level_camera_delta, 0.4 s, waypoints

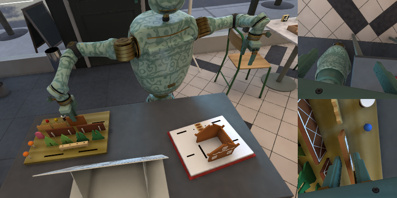R -462 694 615, 0 100 0, -11 0 99, 24. L 550 563 913, 0 100 0, -4 0 -100, 110. Base. Camera 763, -5 69 73, 100 7 0

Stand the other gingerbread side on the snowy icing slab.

R500505500500500500500 L500499499 B500500500
